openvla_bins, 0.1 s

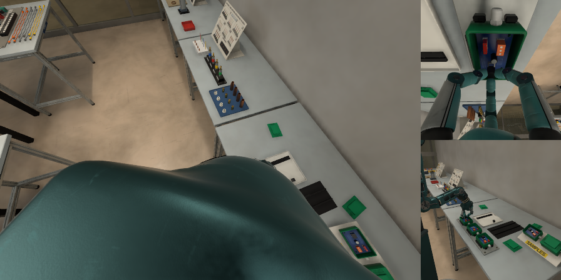R 253 160 807, -15 11 98, -97 -21 -12, 12, tips 0 -16 152, 14 8 152, -9 5 149. Base. Camera 859, 0 -43 -90

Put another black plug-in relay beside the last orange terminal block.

128 128 128 128 128 128 0 128 128 128 128 128 128 128 128 128 128 128 128
